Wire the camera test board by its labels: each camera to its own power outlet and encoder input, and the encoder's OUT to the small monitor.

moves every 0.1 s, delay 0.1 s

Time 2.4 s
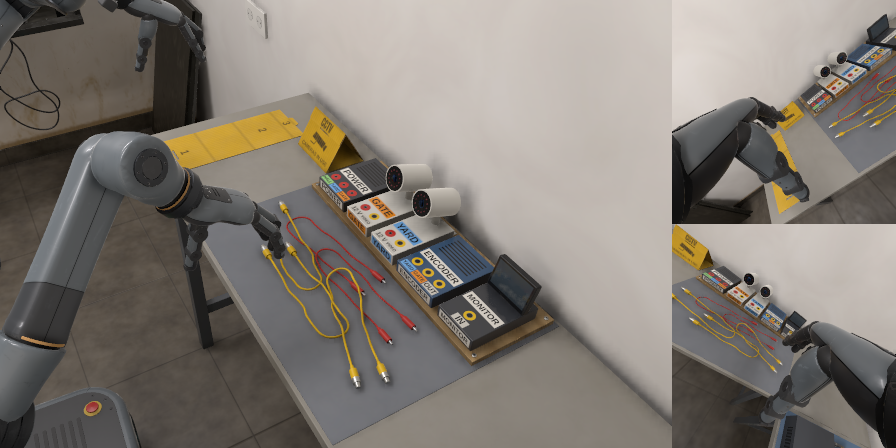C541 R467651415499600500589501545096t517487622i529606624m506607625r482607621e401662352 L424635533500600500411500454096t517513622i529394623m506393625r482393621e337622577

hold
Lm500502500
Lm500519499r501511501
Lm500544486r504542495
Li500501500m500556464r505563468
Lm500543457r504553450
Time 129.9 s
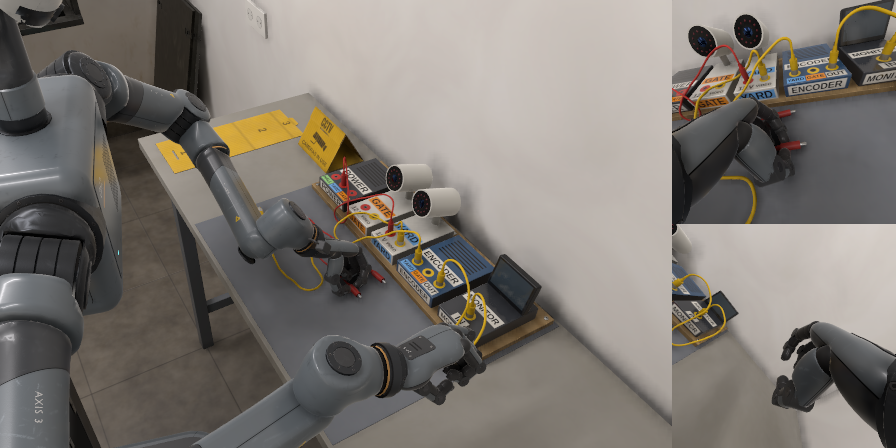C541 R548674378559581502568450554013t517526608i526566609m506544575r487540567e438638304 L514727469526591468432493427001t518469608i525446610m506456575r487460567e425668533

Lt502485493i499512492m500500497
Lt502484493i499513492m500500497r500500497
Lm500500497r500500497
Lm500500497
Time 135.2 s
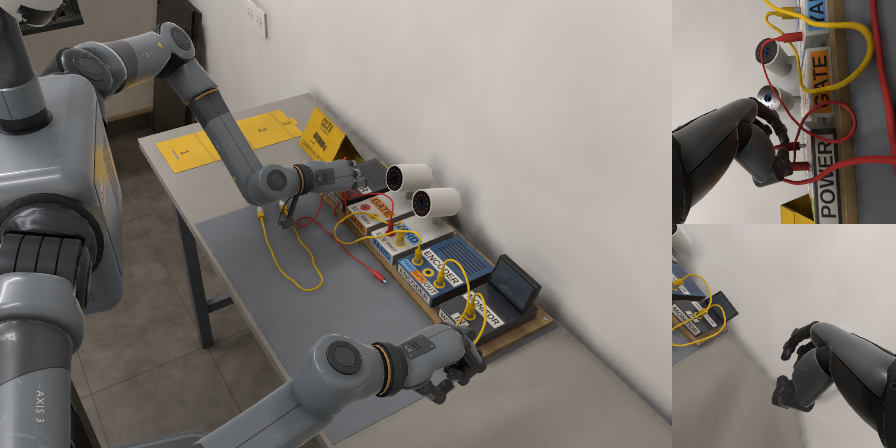C541 R548674378559581502568450554013t517526608i526566609m506544575r487540567e438638304 L515707536537547580408533523000t516467608i524447609m506455564r486457556e418640550

hold
L500500500
hold
hold
hold
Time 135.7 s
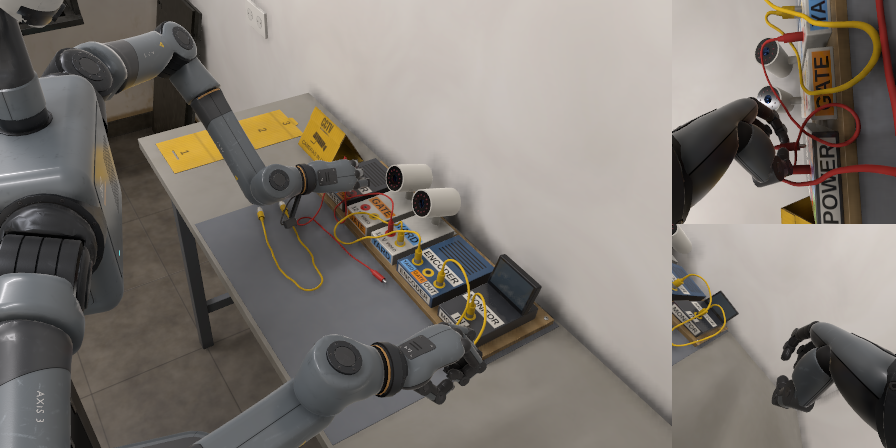C541 R548674378559581502568450554013t517526608i526566609m506544575r487540567e438638304 L516707536537547580409533523000t516467608i524447609m506455564r486457556e419639550

L500500500497500501500
L500499500494501503500
L500501501494501502500
L501503503496500501500
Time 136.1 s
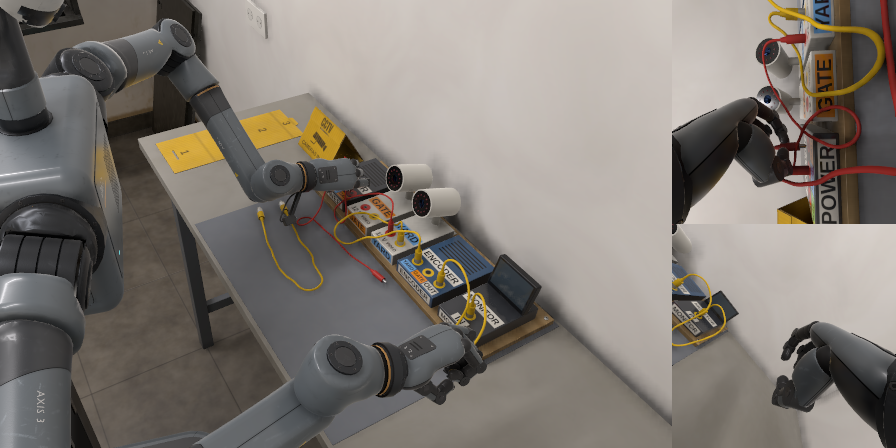C541 R548674378559581502568450554013t517526608i526566609m506544575r487540567e438638304 L516707536537552577408532522000t516467608i524447609m506455564r486457556e418638550

L502504503
L503502503
L502502502
L501502501
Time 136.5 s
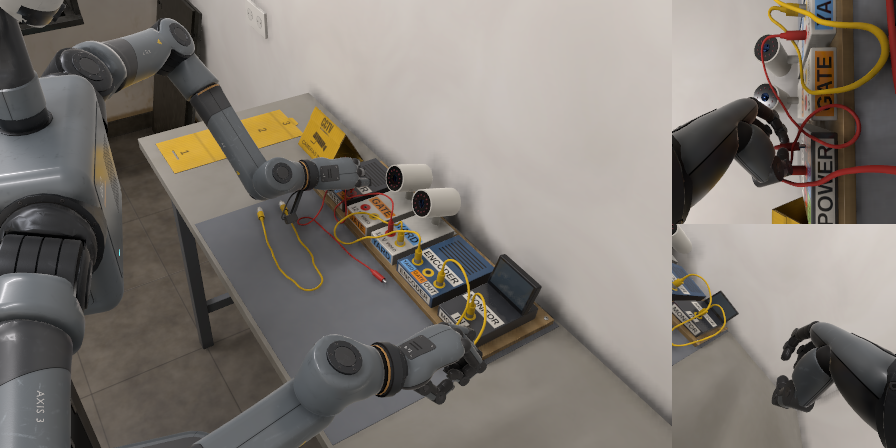C541 R548674378559581502568450554013t517526608i526566609m506544575r487540567e438638304 L516708537536554576408532521000t516467608i524447609m506455564r486457556e418638550

L500502499501500500500
L499502498503500499500t503490496i499509494
L498502497504500498500t502491497i499509495
L497502496504500499500t503490496i499510494
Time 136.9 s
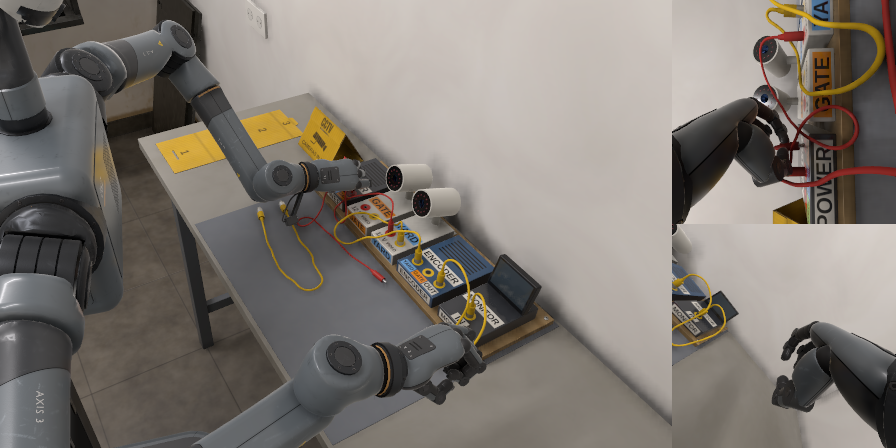C541 R548674378559581502568450554013t517526608i526566609m506544575r487540567e438638304 L517709537537552577408532522000t516467608i524447609m506455564r486457556e419639550

L497503495504500499500t503489495i499511493
L497503496503500499500t504487494i499513492
Lt504486493i499514491
L498502499501499500500t505484493i499515490
